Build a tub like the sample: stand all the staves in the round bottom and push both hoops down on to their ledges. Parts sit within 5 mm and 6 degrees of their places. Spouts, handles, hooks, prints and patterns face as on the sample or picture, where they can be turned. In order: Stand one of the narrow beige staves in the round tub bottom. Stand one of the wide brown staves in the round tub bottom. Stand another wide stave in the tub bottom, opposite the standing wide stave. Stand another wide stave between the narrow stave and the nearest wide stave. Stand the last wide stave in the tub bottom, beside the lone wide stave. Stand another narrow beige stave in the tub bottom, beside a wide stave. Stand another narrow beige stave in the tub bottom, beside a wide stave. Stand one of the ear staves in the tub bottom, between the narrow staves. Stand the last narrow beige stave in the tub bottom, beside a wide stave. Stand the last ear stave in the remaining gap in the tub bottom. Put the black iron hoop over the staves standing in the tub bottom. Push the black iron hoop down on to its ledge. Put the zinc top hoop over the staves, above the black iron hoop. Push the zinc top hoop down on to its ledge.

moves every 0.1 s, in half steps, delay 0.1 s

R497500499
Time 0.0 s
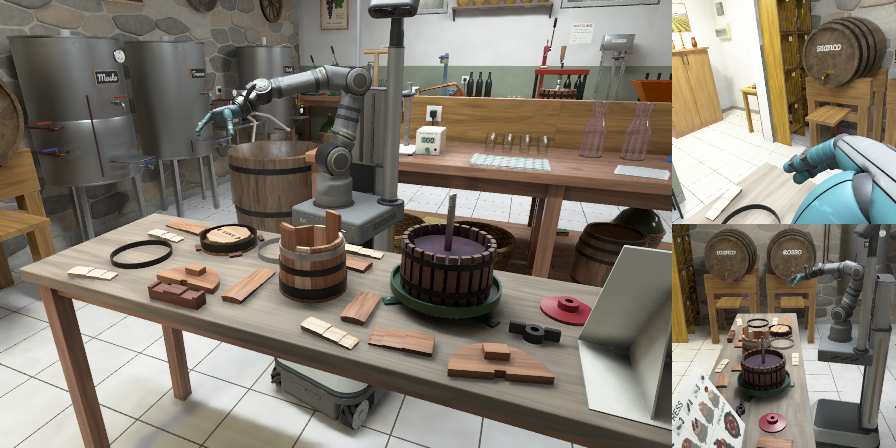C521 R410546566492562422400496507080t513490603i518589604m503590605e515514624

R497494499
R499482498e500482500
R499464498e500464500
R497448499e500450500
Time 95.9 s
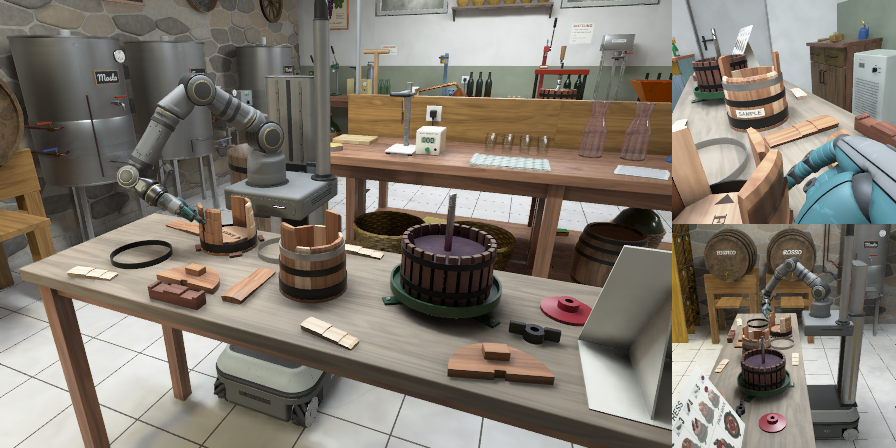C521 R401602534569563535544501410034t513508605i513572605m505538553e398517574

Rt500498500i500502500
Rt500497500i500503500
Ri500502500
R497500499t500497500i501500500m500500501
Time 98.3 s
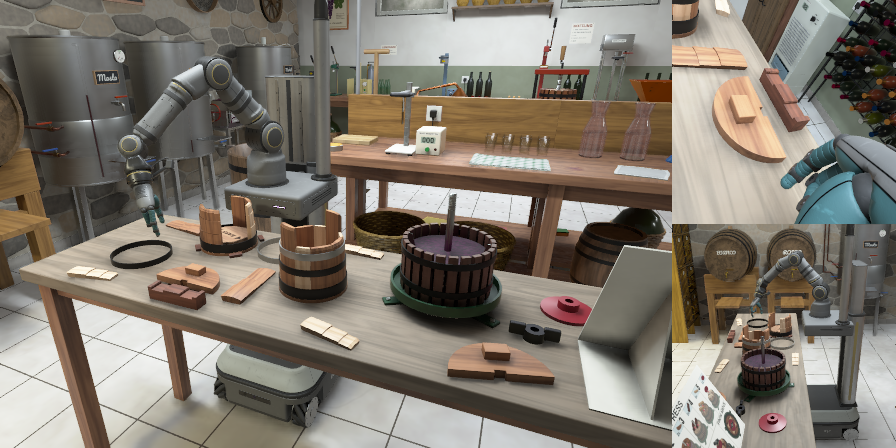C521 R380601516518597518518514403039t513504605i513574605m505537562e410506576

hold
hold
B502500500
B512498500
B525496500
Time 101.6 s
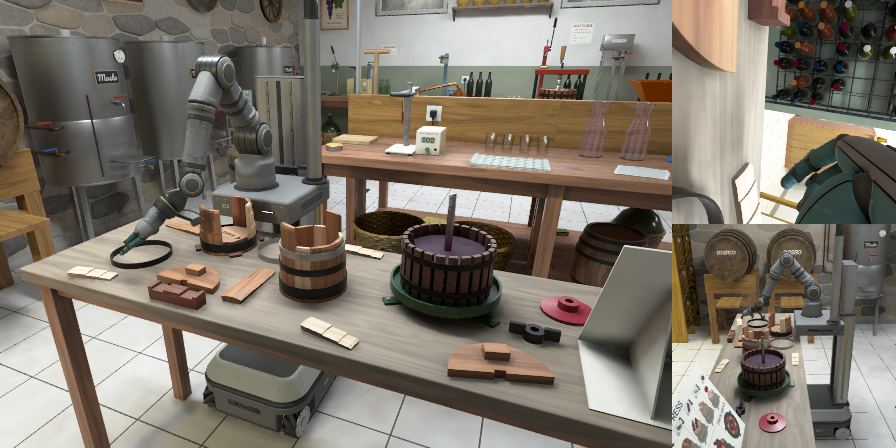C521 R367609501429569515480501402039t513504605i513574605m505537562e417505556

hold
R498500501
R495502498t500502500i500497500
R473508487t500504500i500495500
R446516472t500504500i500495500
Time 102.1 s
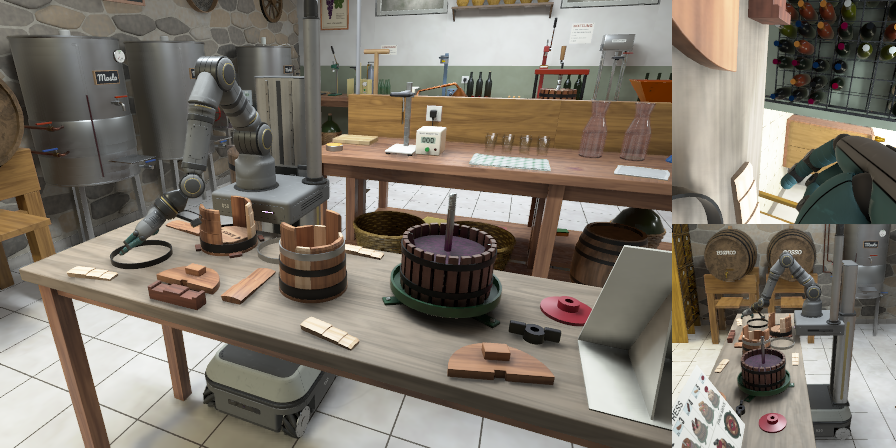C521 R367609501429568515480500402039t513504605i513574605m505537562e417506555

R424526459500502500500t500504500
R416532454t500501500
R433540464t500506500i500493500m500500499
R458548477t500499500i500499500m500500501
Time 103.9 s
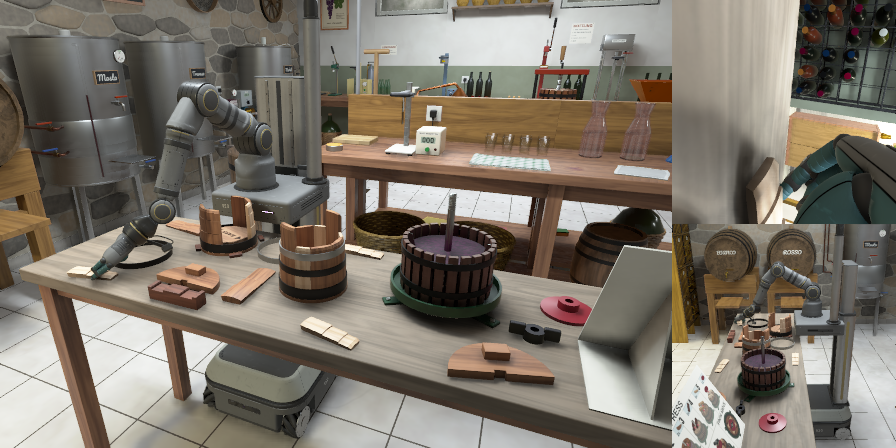C521 R349623492429568515479500402020t513516605i513562605m505537563e407521545

Rt501507499i501493499m500500499
Rt501513497i502487497m500500497
Rt501517496i502484496
Rm500500497
Rt501517496i502483495m500500497
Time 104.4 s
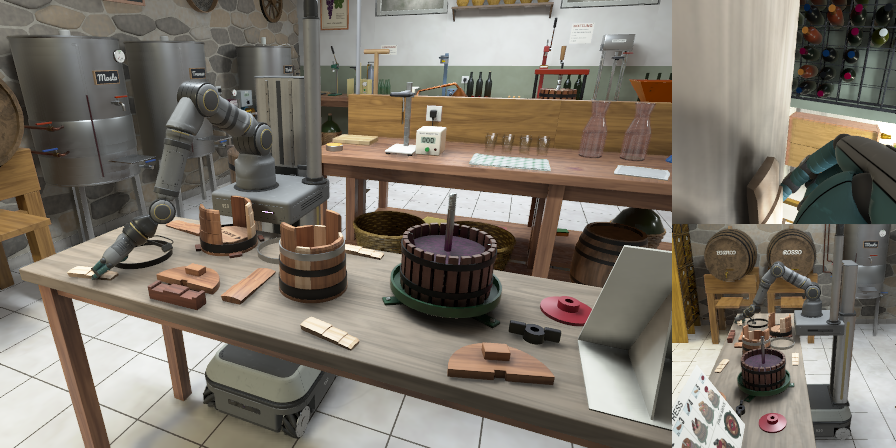C521 R349623492429568515479500402017t513518604i513560605m506537560e407521545

hold
Rm500500497
hold
hold
R501478502501496497500m500500498
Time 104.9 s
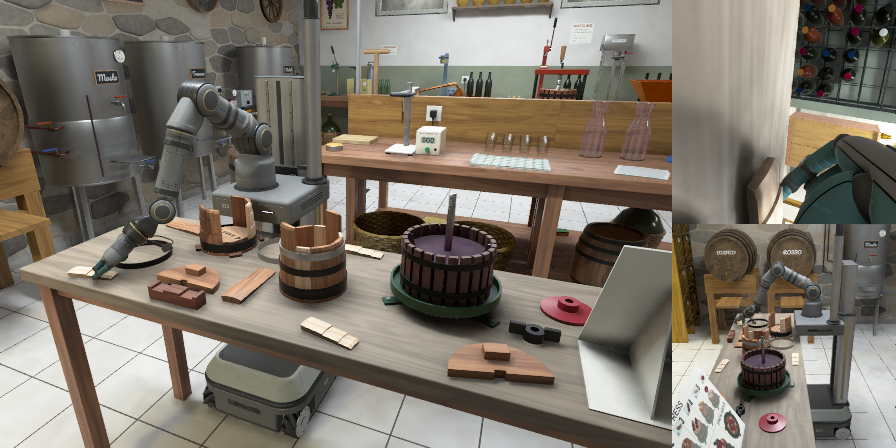C521 R349623492429568515479500402017t513518604i514559605m506537556e407521545

R502458504503492494500
R505454509508482489500
R510464518514472483500m500501498
R515470524517466482500
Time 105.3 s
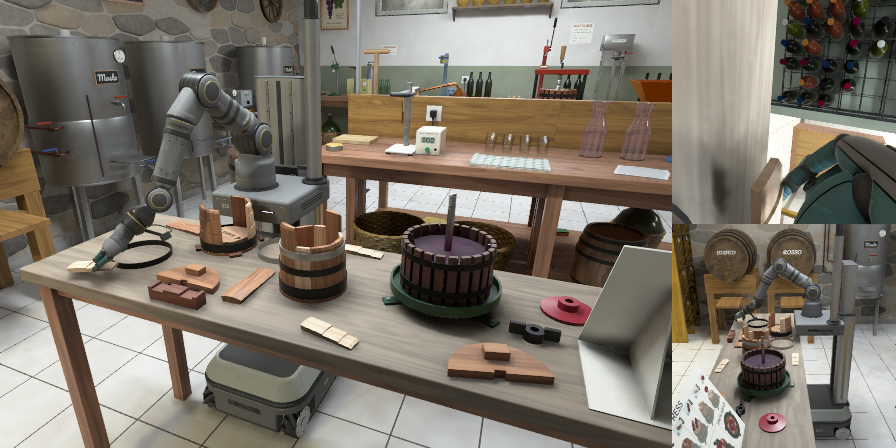C521 R350617492431571512487504401017t513518604i514559605m506537554e408516549

R521472527518466479500
R526474527518466479500
R529474528520468478500
R532474526520468478500
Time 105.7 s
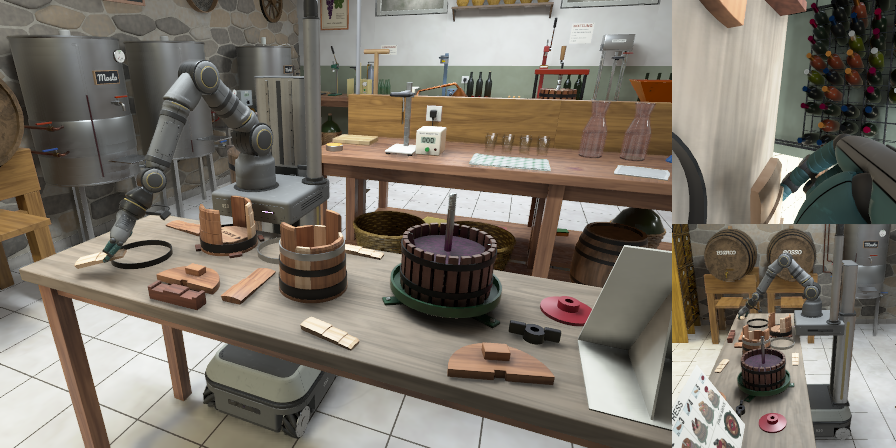C521 R355612497439579506511516402018t513518604i514559605m506538553e405508559

R534476525520468478500
R535478522520468478500
R536478519522468477500
R537476519522468477500
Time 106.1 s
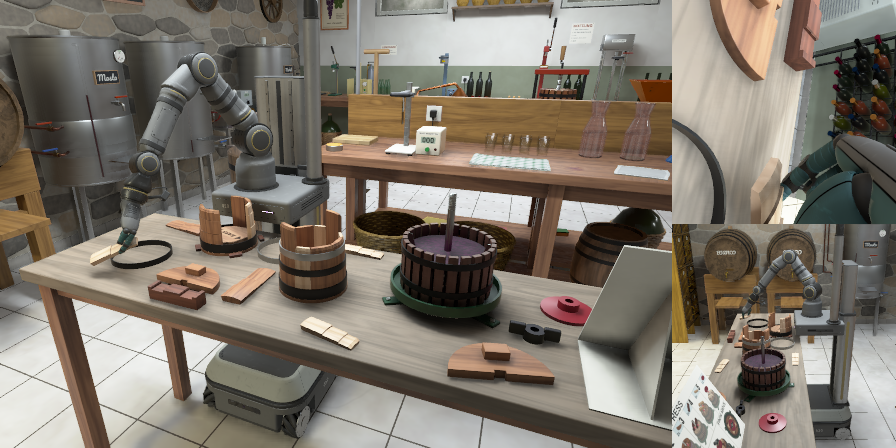C521 R362608502449586506533526409017t513518604i514559605m506538553e401504569

R539478518522468477500e500494513
R540480515523470479500e504496503
R542480514524470478500
R542480514524470478500t503517496
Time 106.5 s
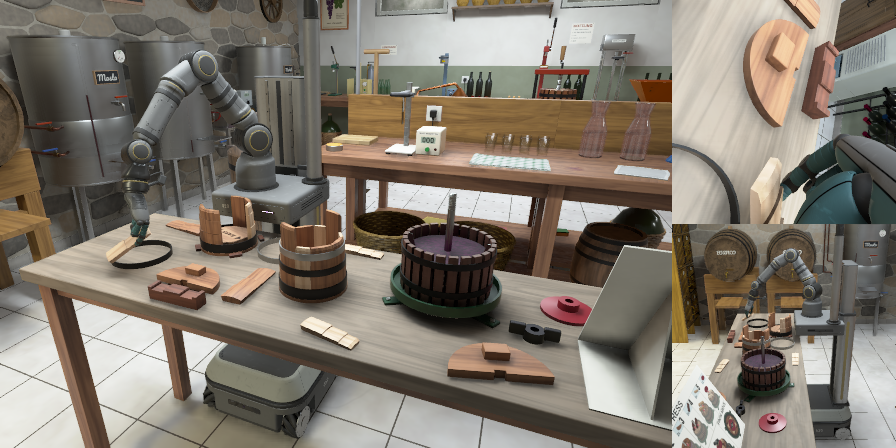C521 R369604505460591509554532423017t513518604i514559605m506538553e401502572

R542480514524472478500
R545480512527472479500
R547482511527472479500
R549482510527472479500
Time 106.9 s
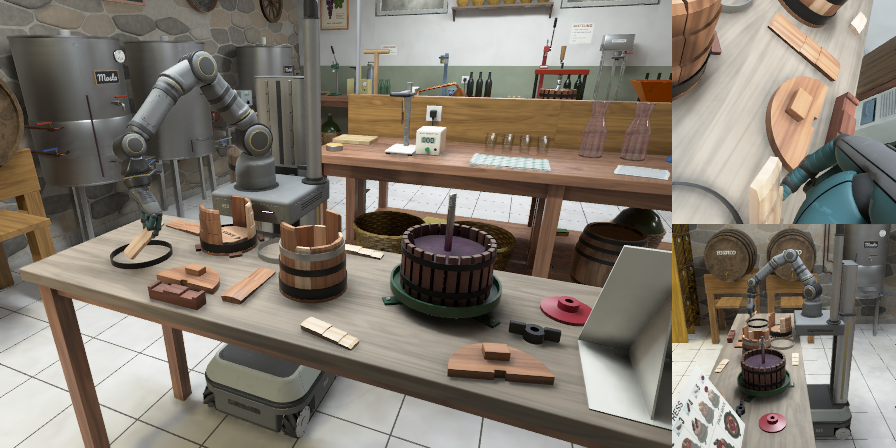C521 R377600508469594517570535438018t514518605i514559605m506538553e401503571

R550482512527474479500
R553484510527474479500
R553484510528474480500
R557484508530474479500
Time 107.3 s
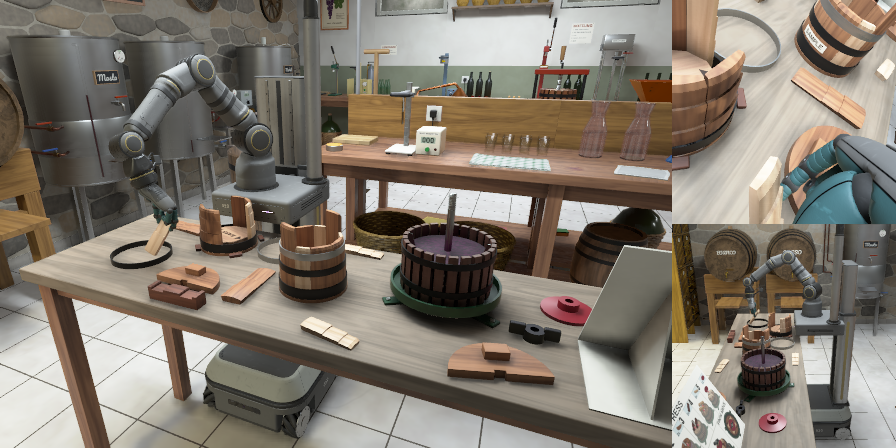C521 R388597511478593530586533460018t514518605i514559605m506538553e400505567

R558484507530474479500
R561484508530474479500
R564484509531474481500
R567484507531476481500
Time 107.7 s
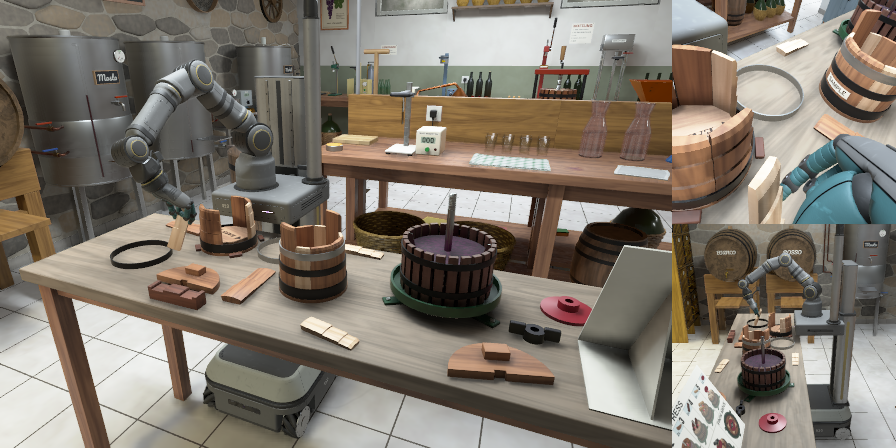C521 R399594513484588544595527482018t514518605i514559605m506538553e400509561

R569486506531476481500
R572488507531476481500
R575490508532476483500
R577492508532476483500
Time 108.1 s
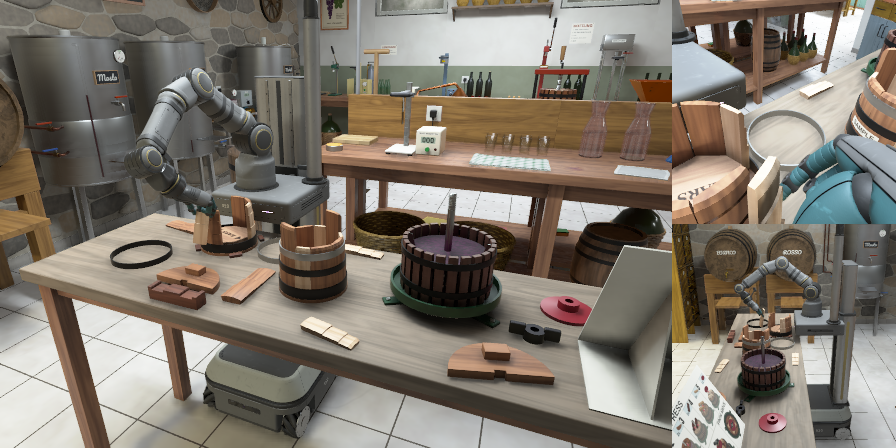C521 R413591515485579559599517502018t514518605i514559605m506538553e402515554

R573496508532476483500
R556504511530478484500
R537510514525482487500
R517508511516488491500
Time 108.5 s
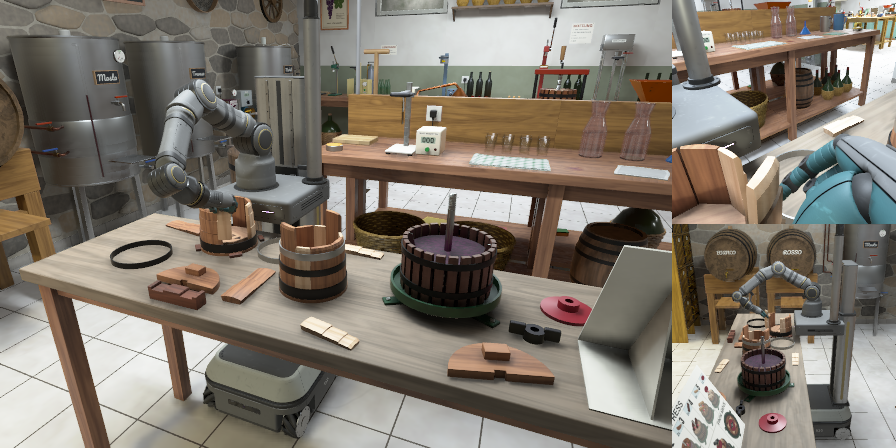C521 R425591517483568571598505519018t514518605i514559605m506538553e405522546

Rt500517496
R499500503
hold
hold
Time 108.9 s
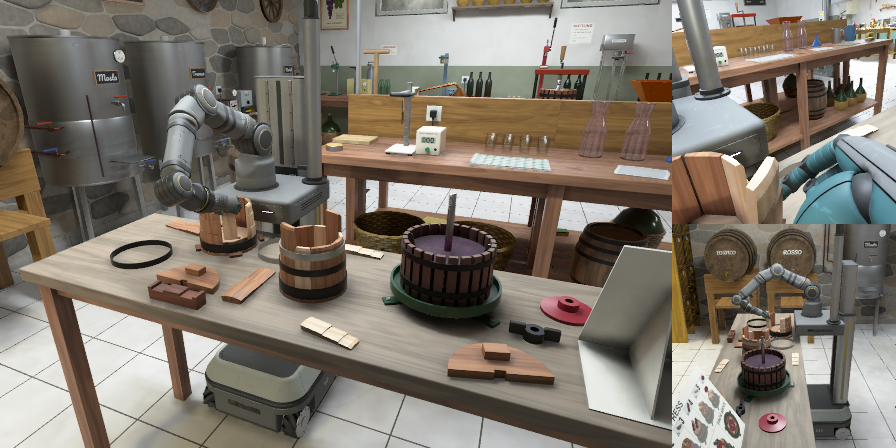C521 R427591518482565574597501523018t513518605i514559605m506538553e406525543

R491500509500502500500
R485504519499504503500
R483508523
R485512519499502503500
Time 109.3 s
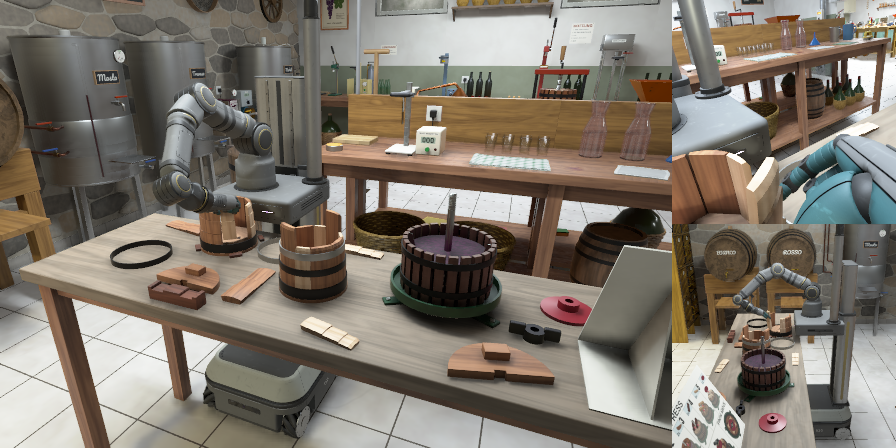C521 R425592520482565574598502522017t513518604i514559605m506538553e405524544

R490516510
R496518505
R498518501
R500518500
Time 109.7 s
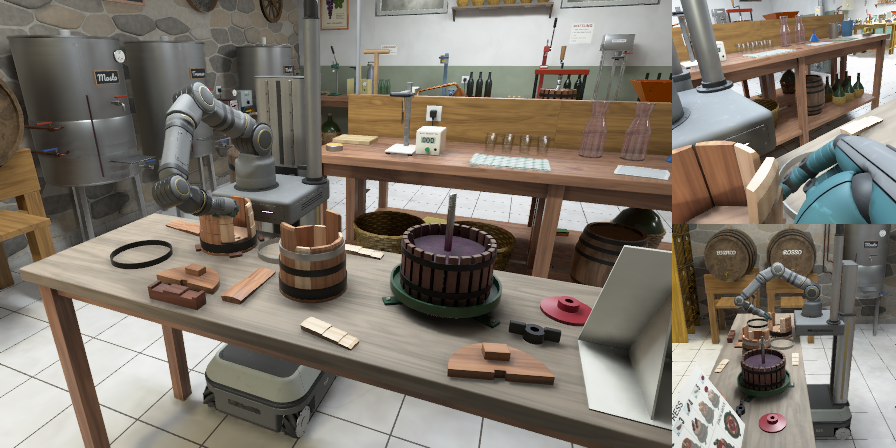C521 R424595522482565574598503521018t513518604i514559605m506538553e404523545

R498520501
R497522504497500499500t503517496
R498520505493500499500
R497518506490500499500
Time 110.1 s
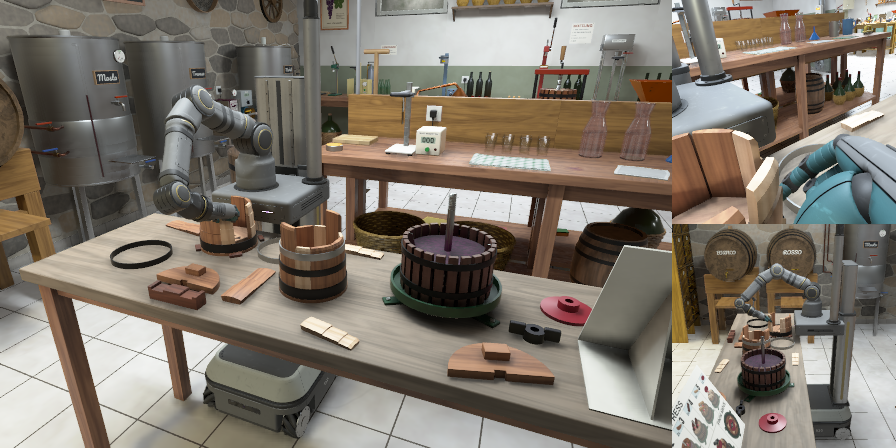C521 R424599522482566573598503521018t513518605i514559605m506538553e403525544

R497514506492500498500
R498510505495500498500
R499506503
R499502503
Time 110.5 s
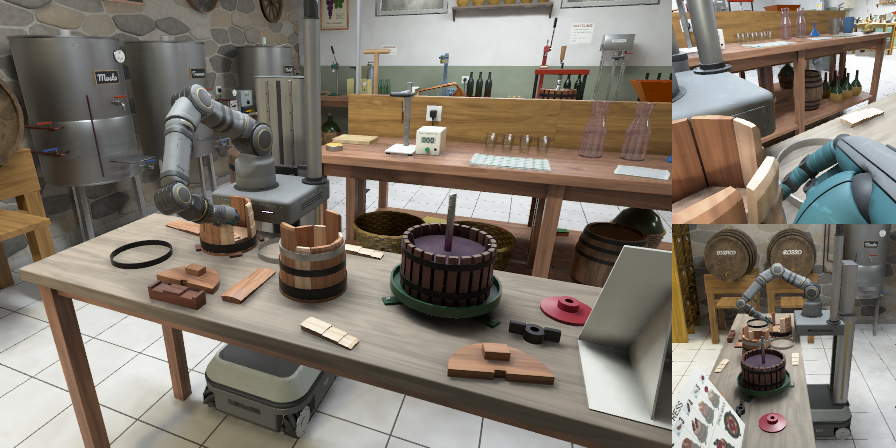C521 R424602523483569570598503521018t514518605i514559605m506538553e403525545

hold
hold
Rt501509498i500492498
Rt501500500i500499500
Rt500499500i500501500
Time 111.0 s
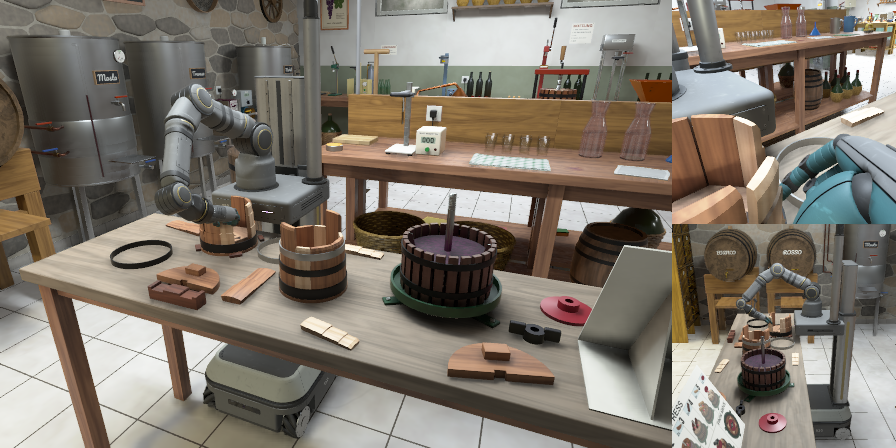C521 R423602523483569570598503521018t514518605i514559605m506538553e403525545

R498500501t500498500i500501500
Rt500498500i500502500
Rt501498500i501502500
Rt500493500i500507500m500499503
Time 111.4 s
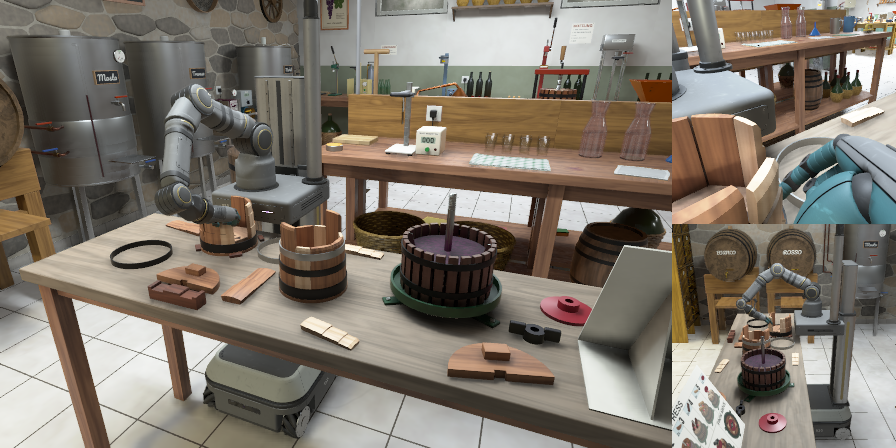C521 R423602523483569570598503521021t513515605i514561605m506538553e403525545

Rt500494500m500500505
Rt500496500i499505500m500500505
Rt500499500m500500505
Rm500500504
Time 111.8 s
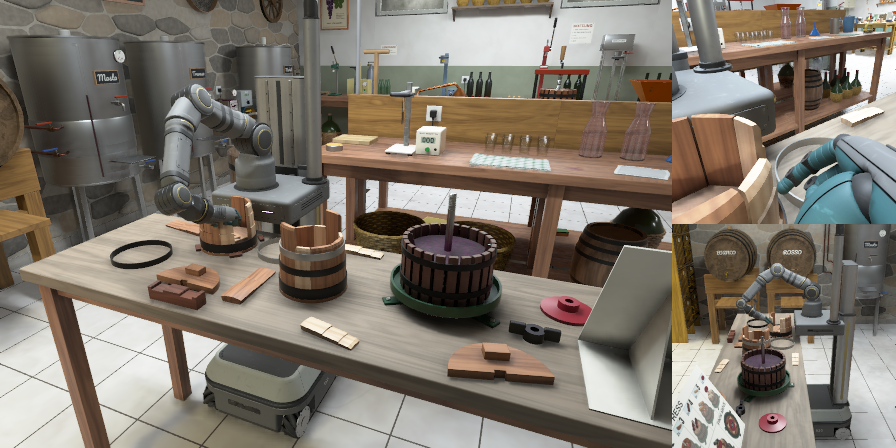C521 R423602523483569570598503521030t513510605i514568605m506537557e402525545

R501498497m500499504
R504490482498502501500
R508480457
R508476439495510507500
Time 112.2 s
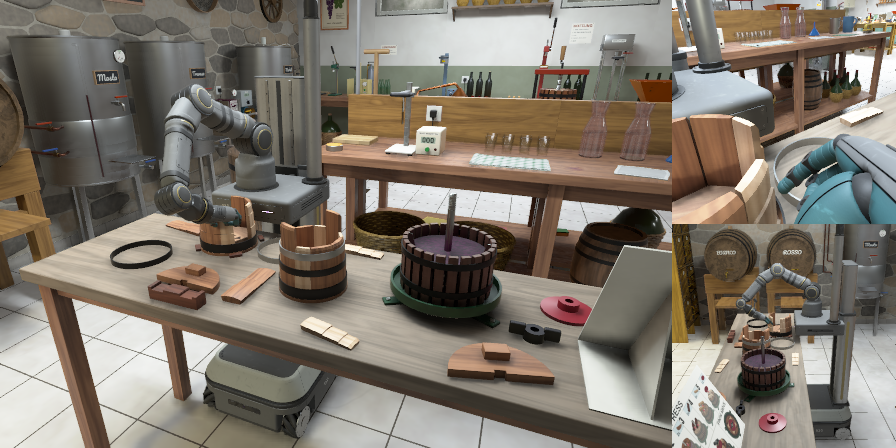C521 R424602523483569570598503521030t513510605i513568606m506537561e403525545

R501478431493520517500
R494482430490530524500
R486486428487532527500
R483488427487534527500
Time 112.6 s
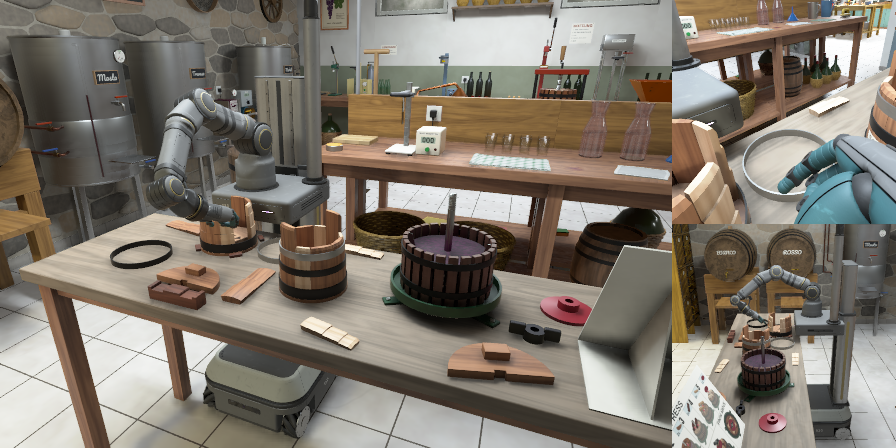C521 R424598510484571569599513509030t513510605i513568606m506536562e406527542

R480490429486534525500
R480492434486534525500
R480492438486534525500
R482494442485534526500
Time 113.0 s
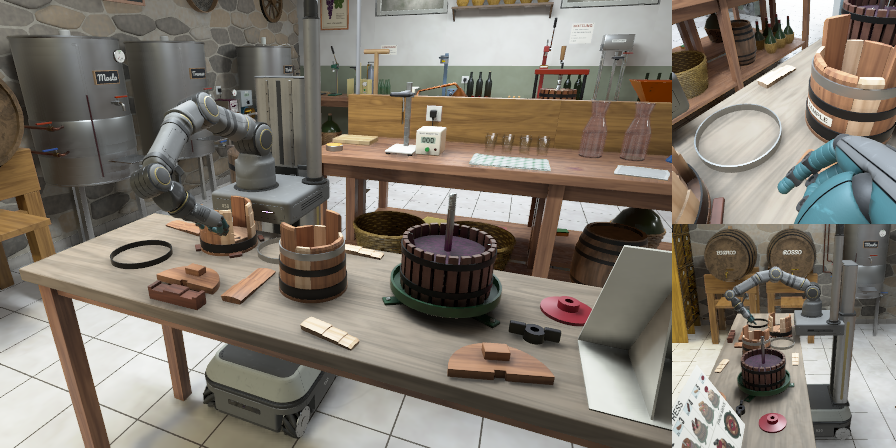C521 R421596496487574566595529486030t513510605i513568606m506536562e408530540

R481494444485534526500
R481494449485532526500
R482494450486532525500
R484496454486534525500
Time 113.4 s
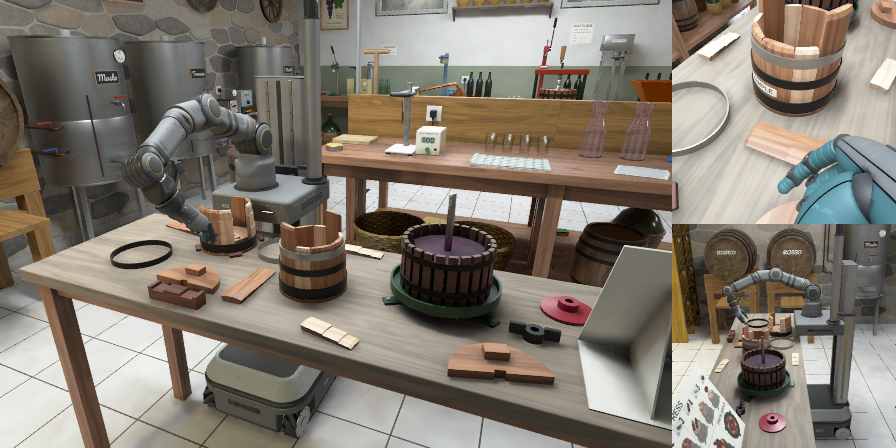C521 R419595486488577563585541466030t513510605i513568606m506536562e410530539

R483496457485534526500
R484496458484534525500
R484496461484532525500
R486498462484532525500
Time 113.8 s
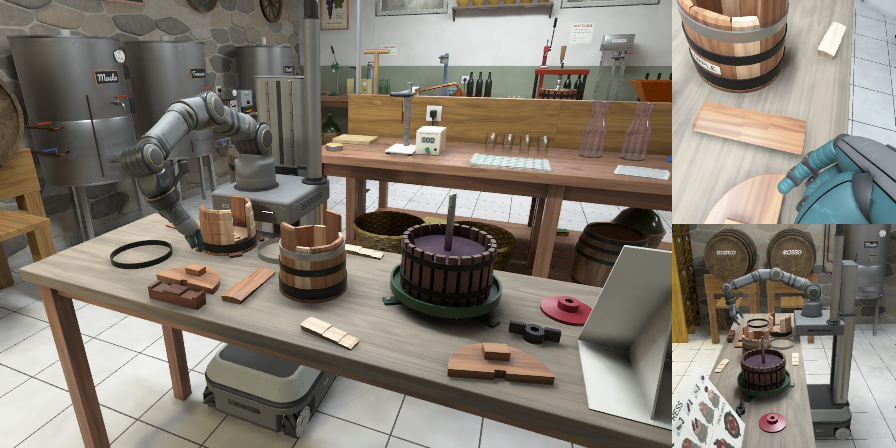C521 R415594477488581557564550442030t513510605i513568606m506536562e412528539

R486498462484532525500
R485498465484534525500
R486498466481534524500
R487498468481534524500
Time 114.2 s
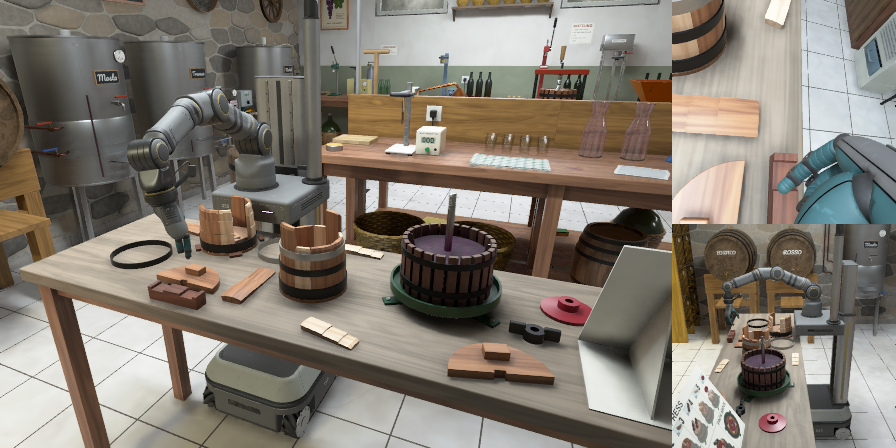C521 R413594469487585552542552426030t513510605i513568606m506536562e416526539

R488500470482532526500
R488500470484532525500
R488500473481532524500
R488500473481534524500
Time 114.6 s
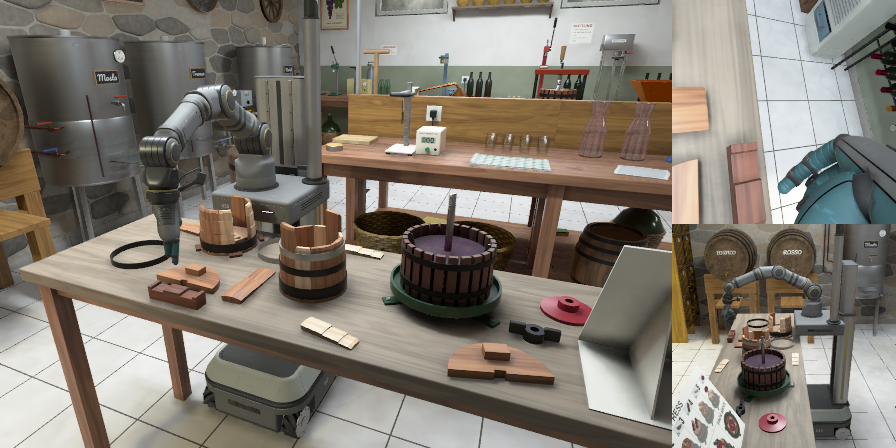C521 R411595463483588545516547413030t513510605i513568606m506536562e420523540

R488502474481534524500
R491502480485526519500
R494500489491514512500
hold
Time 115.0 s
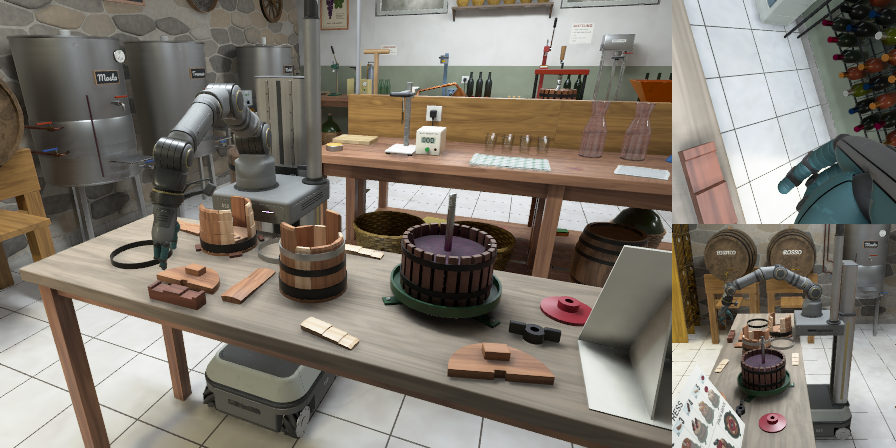C521 R409595458480590539493539408030t513510605i513568606m506536562e426522539

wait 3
R498500501
hold
hold
B499502500
B498508500
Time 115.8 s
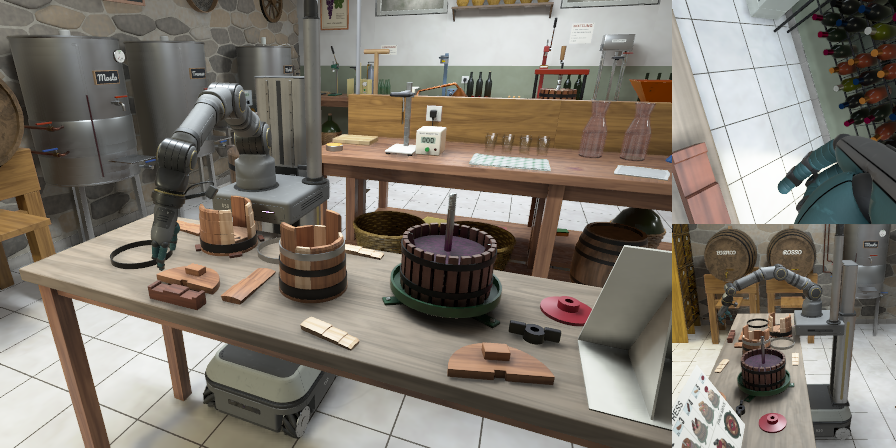C521 R408595457478590537489536407030t513510605i513568606m506536562e427522539

B496518500
B495528500
R503500501 B493536499
B491543499
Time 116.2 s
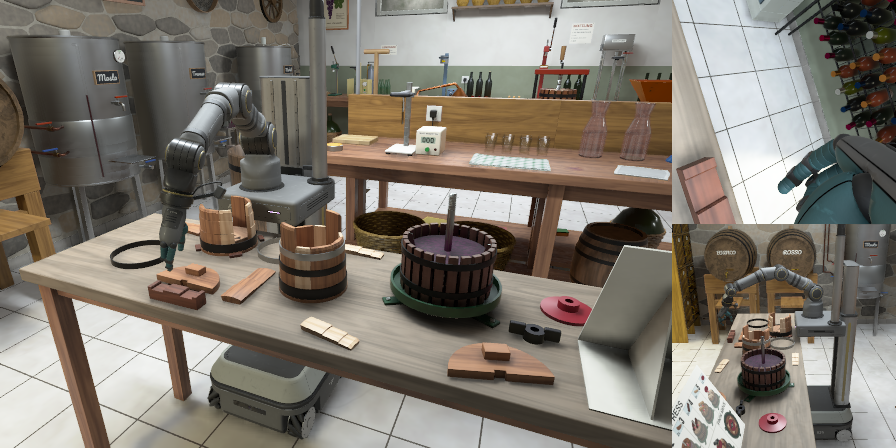C521 R415595456478590537489536407030t513510605i513568606m506536562e434522538

B489551499
B488557499
B487562499
B486565500
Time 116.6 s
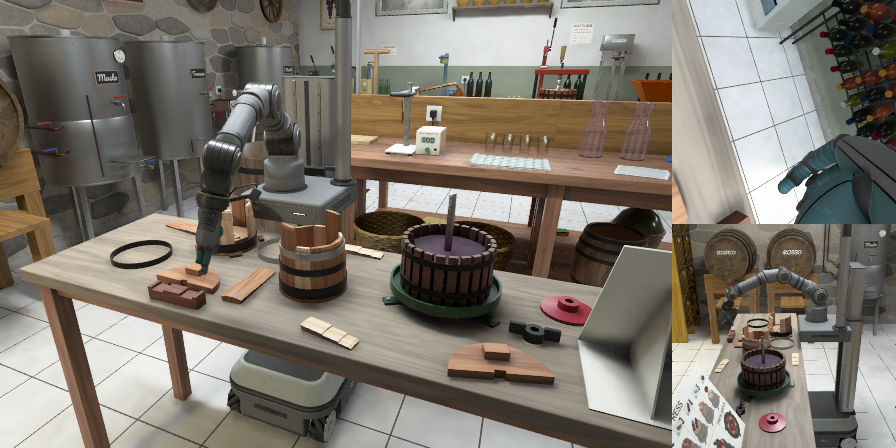C521 R436595452478590538488536407030t513510605i513568606m506536562e455522534

B485567500
B485569499
B485569499
B486567499
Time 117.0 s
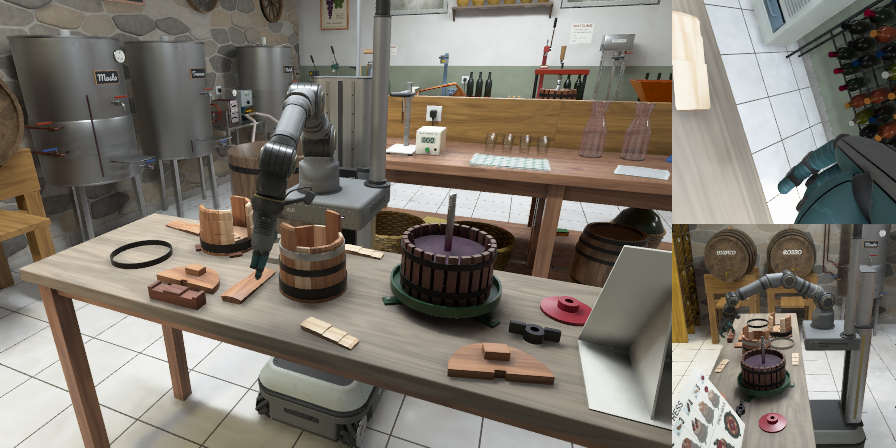C521 R464595447478590538488536407030t513510605i513568606m506536562e484522529

B487563499
B488559499
B488554499
B490548499
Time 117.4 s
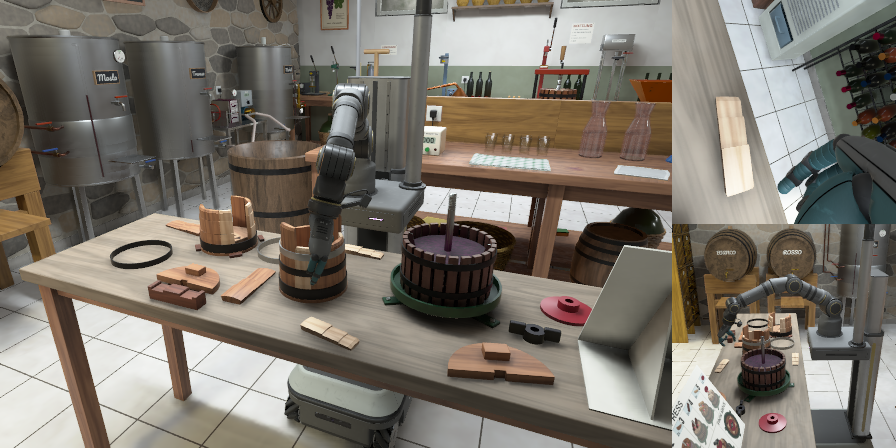C521 R492595441478590538488536407030t513510605i513568606m506536562e511522523

B492540500
B493532500
B495523500
B497513500
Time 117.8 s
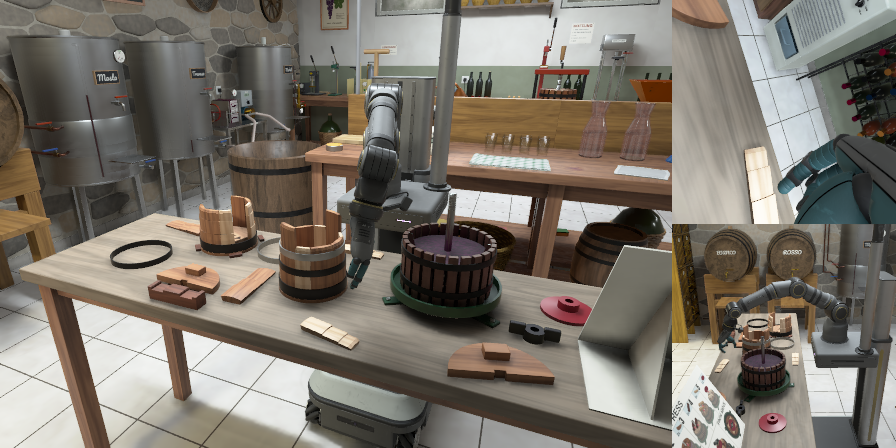C521 R510595438478590538488536407030t513510605i513568606m506536562e529522520

hold
hold
hold
hold
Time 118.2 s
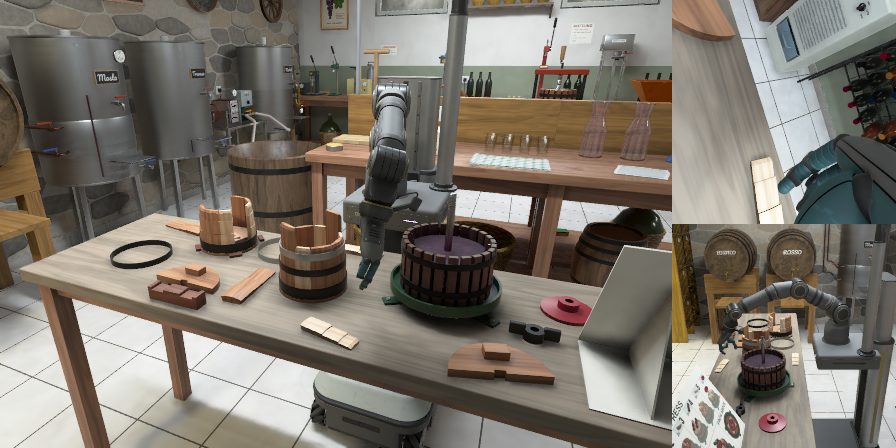C521 R512595437478590538488536407030t513510605i513568606m506536562e532522519

hold
hold
R496500493495510507500
R495502487488520516500
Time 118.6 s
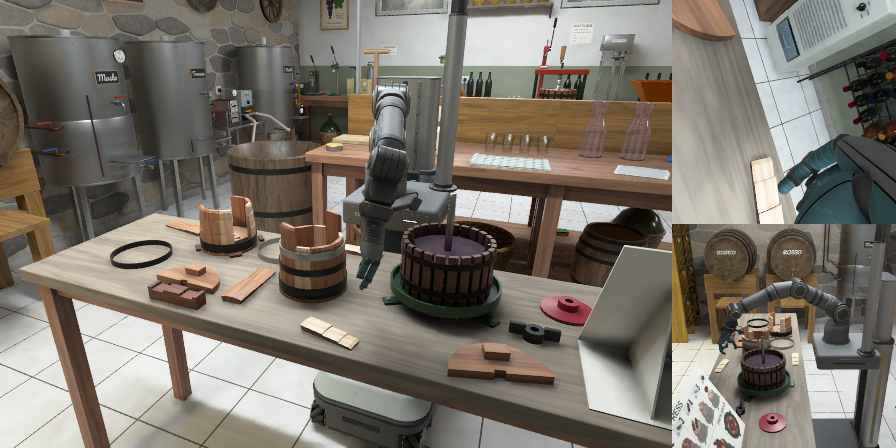C521 R513595437478590538488536407030t513510605i513568606m506536562e532522519

R495506482484528520500
R495506482482528521500
R493508483482528521500
R494510485482528521500
